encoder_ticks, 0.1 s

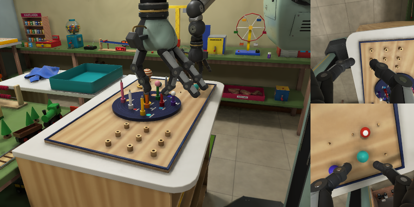R joints 104 59 -128 128 -67 -9 -91, 374 -299 74, -1 -3 -100, -41 -91 3, 41, tips 0 -30 145, 23 102 129, 0 29 147, -23 102 129. L joints 140 67 -132 126 -83 17 -53, 406 359 253, 0 0 -100, 96 -28 0, 27, tips 0 23 145, 23 -103 129, 0 -22 146, -23 -103 129. Torso joints 760. Base. Camera 277 857 435, 24 -89 -40, -97 -24 -3
3235,2720,596,3508,1284,1941,1018,41,0,-30,145,23,102,129,0,29,147,-23,102,129,3642,2809,541,3485,1098,2243,1445,27,0,23,145,23,-103,129,0,-22,146,-23,-103,129,760,0,0,2048

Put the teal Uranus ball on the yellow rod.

3198,2734,626,3503,1272,1924,1005,40,0,-29,145,23,102,130,0,29,146,-23,102,130,3640,2809,540,3485,1100,2239,1445,28,0,23,144,23,-103,129,0,-22,146,-23,-103,129,761,0,0,2048
